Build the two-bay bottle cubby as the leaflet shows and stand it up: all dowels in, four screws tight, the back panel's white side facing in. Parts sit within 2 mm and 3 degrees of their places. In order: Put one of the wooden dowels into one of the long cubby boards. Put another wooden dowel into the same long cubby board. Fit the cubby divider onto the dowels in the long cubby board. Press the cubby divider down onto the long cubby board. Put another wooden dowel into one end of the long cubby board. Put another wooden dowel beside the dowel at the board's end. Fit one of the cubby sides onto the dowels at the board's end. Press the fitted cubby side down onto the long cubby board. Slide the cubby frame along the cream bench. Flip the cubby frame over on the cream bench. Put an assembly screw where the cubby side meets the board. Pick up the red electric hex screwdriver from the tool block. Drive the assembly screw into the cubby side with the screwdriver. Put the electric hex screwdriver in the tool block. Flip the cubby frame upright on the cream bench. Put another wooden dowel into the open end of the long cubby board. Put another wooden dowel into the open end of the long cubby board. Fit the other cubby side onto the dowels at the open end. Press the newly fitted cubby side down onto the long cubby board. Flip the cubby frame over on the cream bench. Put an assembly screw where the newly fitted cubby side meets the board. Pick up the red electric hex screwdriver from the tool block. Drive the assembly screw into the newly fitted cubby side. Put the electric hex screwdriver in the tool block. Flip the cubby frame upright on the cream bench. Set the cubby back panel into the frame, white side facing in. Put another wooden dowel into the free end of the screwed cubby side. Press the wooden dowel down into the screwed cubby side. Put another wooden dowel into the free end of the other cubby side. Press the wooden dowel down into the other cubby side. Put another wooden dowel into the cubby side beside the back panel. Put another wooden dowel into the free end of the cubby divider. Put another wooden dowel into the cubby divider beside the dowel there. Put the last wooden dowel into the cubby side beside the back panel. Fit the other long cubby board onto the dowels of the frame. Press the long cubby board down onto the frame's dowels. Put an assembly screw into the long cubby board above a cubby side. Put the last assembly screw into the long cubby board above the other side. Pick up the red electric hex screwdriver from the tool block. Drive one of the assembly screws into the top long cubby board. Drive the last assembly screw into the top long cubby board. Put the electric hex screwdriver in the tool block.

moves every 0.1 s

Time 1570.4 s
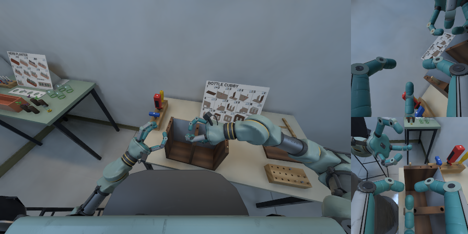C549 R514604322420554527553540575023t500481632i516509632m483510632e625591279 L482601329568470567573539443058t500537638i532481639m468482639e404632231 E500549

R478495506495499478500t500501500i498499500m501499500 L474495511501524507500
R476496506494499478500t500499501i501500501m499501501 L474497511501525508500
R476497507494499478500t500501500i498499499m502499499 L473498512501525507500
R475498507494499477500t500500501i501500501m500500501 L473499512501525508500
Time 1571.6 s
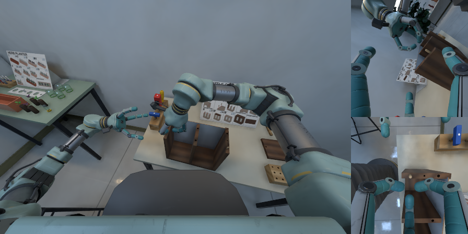C549 R494606329475597509568511572022t500481633i517510633m484510633e579563324 L460606341599491494500551414142t500579647i571459646m430459647e383606274 E500549

R484505504494498479500 L479512520501525508500t500504499m498499500
R487506503494498480500 L481511519501523508500
R491506502494499482500 L483508517501520507500
R495505501496499488500 L489503511500514505500
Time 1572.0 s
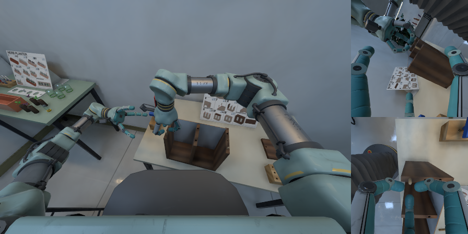C549 R490608330497600501568501573022t500481633i517510633m484510633e564555328 L453610347595498470475551418142t500582646i571459646m429459647e391597293 E500549

R498502500
L499498500
hold
hold
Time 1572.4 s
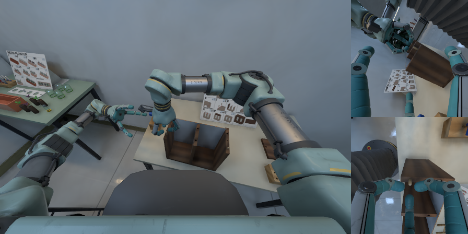C549 R490609330500600500568500573022t500481633i517510633m484510633e560553328 L452610348594500466471551419142t500582646i571459646m429459647e393594298 E500549

hold
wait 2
L503498498
R503500498 L504498498
hold
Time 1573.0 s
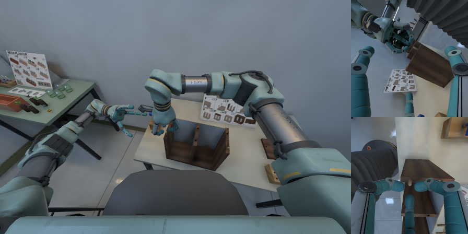C549 R490609330500600500568500573022t500481633i517510633m484510633e560553328 L452610348594500466470551419142t500582646i571459646m429459647e394594298 E500549

L503498498
hold
hold
R501503500
R502507500
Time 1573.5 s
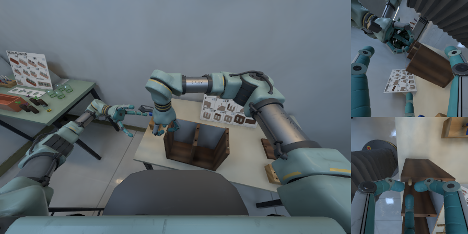C549 R490609330500600500568500573022t500481633i517510633m484510633e561553328 L453610348594500466470550419142t500582646i571459646m429459647e394594299 E500549

R502511500
R502511500
R502511500
R502509499
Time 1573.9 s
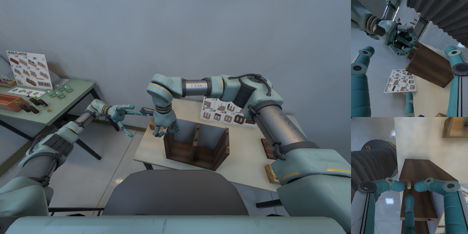C549 R490613331500600500568500573022t500481633i517510633m484510633e561556328 L453610348594500466470550419142t500582646i571459646m429459647e394594299 E500549

R501507499
R501503499
hold
hold
Rt500505500i496498500m504498500
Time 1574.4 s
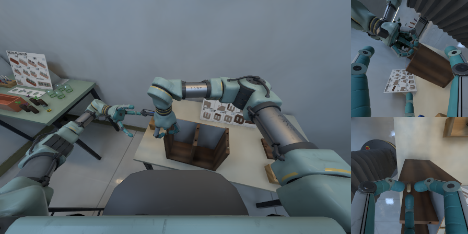C549 R491615331500600500568500573022t500481633i517510633m484510633e561557328 L453610348594500466470550419142t500582646i571459646m429459647e394594299 E500549

Ri495497500m505497500
Rt500505500
Rt500505500i495497500m505497500
Rt500505500i495497500m505497500
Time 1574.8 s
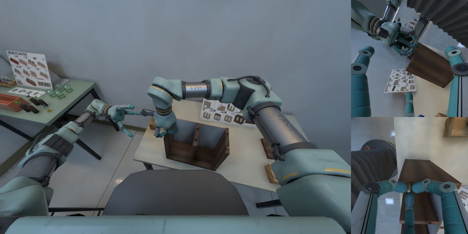C549 R491615331500600500568500573011t500487633i512507633m489507633e561557328 L453610348594500466470550419142t500582646i571459646m429459647e394594299 E500549

Rt500505500i495497500m505497500
Rt500500499i495497499m505497499
Ri495497499m501499499
Rt500509493i489494490m511493490 L502498498
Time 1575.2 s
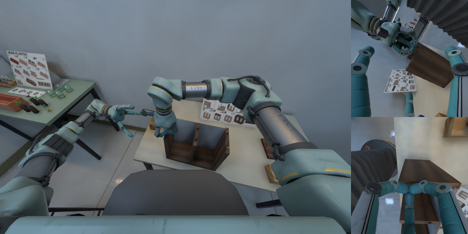C549 R491615331500600500568500573003t500489633i507504633m492505633e561557328 L453610348594500466470550419142t500582646i571459646m429459647e394594299 E500549

Rt500518487i480488479m521488479
R501499498t500520485i478488475m523487475
Rt500517487i480488478m521488478
Rm521487478
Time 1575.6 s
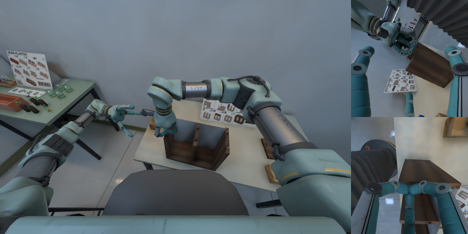C549 R491615331500600500568500573002t500490632i507505633m492505633e561557328 L453610348594500466470550419142t500582646i571459646m429459647e394594299 E500549

R502503499
R502508499
R502513499t500518486i479487476m522486476
R502517499t500520485i477485473m524485473
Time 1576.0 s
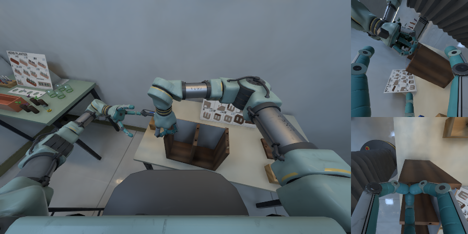C549 R490616331499600501568500574002t500491632i507505633m492505633e561557328 L453610348594500466470551419142t500582646i571459646m429459647e394594299 E500549

R502520499t500521482i475484469m526484469
R502522499t500522480i474484467m527484467
R502523499m527483468
R502523499499500499500t500522481i474484468
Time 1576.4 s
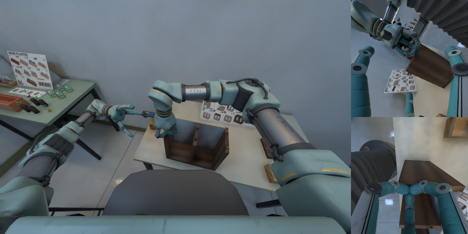C549 R490618332499600501568500573003t500491631i507505632m492506632e561559329 L453610348594500466470551419142t500582646i571459646m429459647e394594300 E500549

R502522499
hold
hold
hold
R502513499e499511499
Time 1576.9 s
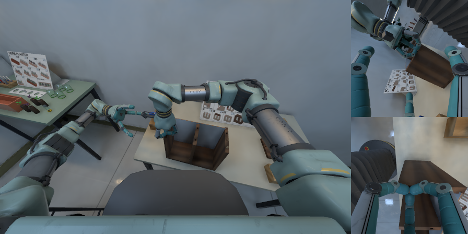C549 R490619332499600501568500573003t500491631i507505631m492506631e560559329 L453610348594500466470551419142t500582646i571459646m429459647e394594300 E500549

R502507499e500509499
R502503499
R502499499t500517487i479487479m523486479
R502498499t500506496i491495494m509495494
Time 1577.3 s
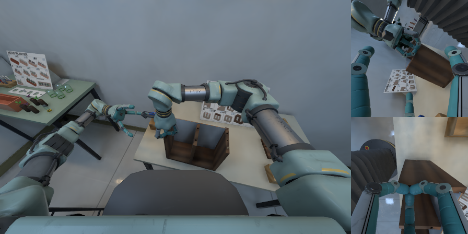C549 R490619331500600500568500574002t500490632i507505632m492505632e561560328 L453610348594500466470550419142t500582646i571459646m429459647e394594299 E500549

Rt500499500i500500499m500500499
Rt500498499i502501499m498501499
Rt500496499i503502499m497502499
Rt500495499i504503500m496503500
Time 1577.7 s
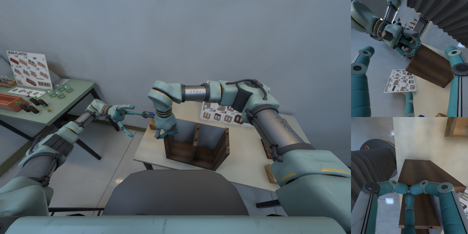C549 R491618331500600500568500573007t500487631i509506631m490506631e561560328 L453610348594500466470550419142t500582646i571459646m429459647e394594299 E500549

Rt500493501i507504501m494503501
Rt500496501
hold
Rt500500501
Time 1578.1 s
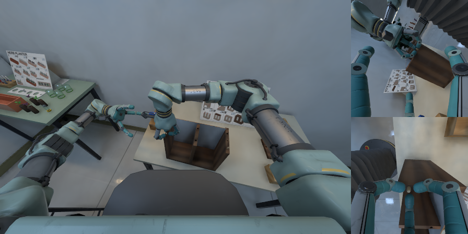C549 R491619331500600500568500573019t500482632i515509632m485509632e561560328 L453610348594500466470550419142t500582646i571459646m429459647e394594298 E500549

R501497498
R501485499
R502472499
R505461498500501500500
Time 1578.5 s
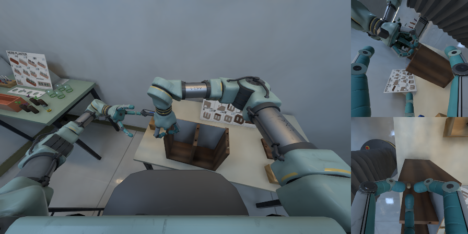C549 R491614331500600500568500573019t500482633i515509632m485509632e561557328 L453610348594500466470550419142t500582646i571459646m429459647e394594298 E500549

R509458496500502500500
R517461494500503500500
R526467493500505500500
R534474491500506500500
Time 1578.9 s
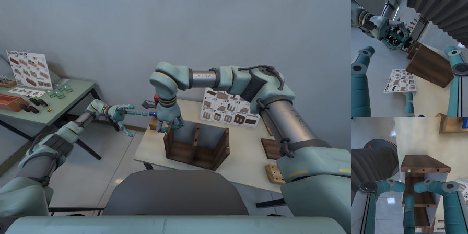C549 R496602329500600500570500571019t500482633i515509632m485509632e565549328 L453610348594500466471551419142t500582646i571459646m429459647e394594299 E500549

R539480490500507500500e535494495
R543484489500507500500 Le504501503
R546488487500508500500
R550491487500508500500
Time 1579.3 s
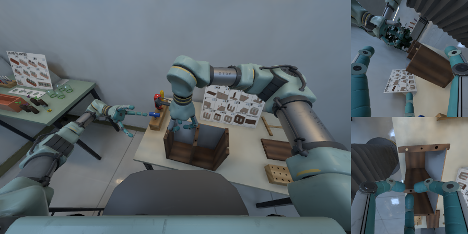C549 R509598326500600500576500565019t500482633i515509632m485509632e577547326 L453610348594500466470550419142t500582646i571459646m429459647e394594299 E500549

R552493486500509500500
R551494487499508500500
R549496486499508500500
R550498486499508500500
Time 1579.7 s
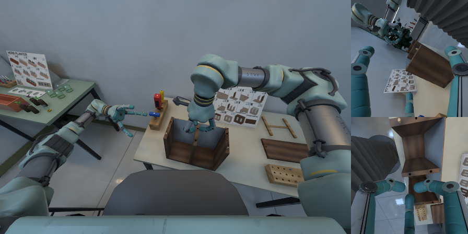C549 R524596322499600500581500558019t500482633i515509632m485509632e592547320 L453610348594500466470550419142t500582646i571459646m429459647e394595298 E500549

R552499486500509499500
R554501486500509499500
R554502486500509499500
R553502486500509500500
